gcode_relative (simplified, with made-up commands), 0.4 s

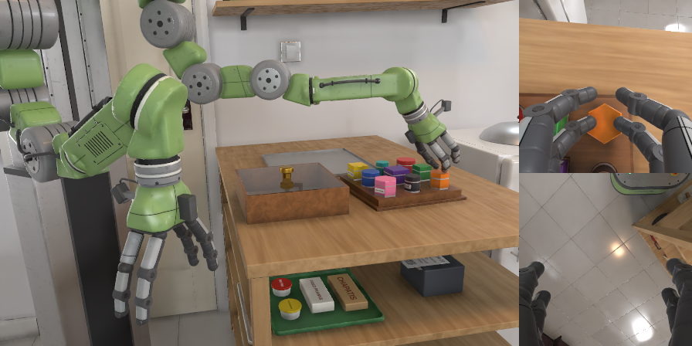R 451 -266 927, 0 0 -100, -1 100 0, 126, tips 18 -74 147, 18 74 147, -18 74 147, -18 -74 147. L 715 494 944, 42 39 -82, 68 -73 0, 19, tips 18 18 146, 18 -17 146, -18 -18 147, -18 17 146. Base. Camera 830 -648 1226, -49 83 -27, 87 50 -4

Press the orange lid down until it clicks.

T1 G91 G1 X-0.6 Y-0.6 Z0.2
T2 G91 G1 X-1.9 Y-1.3 Z-18.2 A0.0 B0.0 C0.0 S19.2
